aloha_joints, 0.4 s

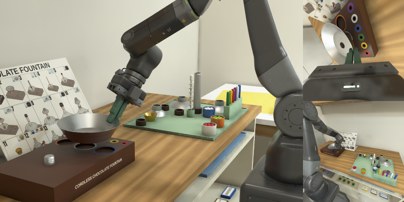R joints -10 31 90 43 47 5, 548 150 966, 22 54 -81, -30 -76 -58, 3. Torso joints 441. Base. Camera -85 1093 1296, 46 -86 -23, -88 -47 0
[-0.176, 0.538, 1.578, 0.745, 0.813, 0.089, 0.03, 0.441, 0.000, 0.000, 0.000]

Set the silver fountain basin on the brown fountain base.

[-0.397, 0.605, 1.461, 0.696, 0.740, 0.305, 0.00, 0.441, 0.000, 0.000, 0.000]
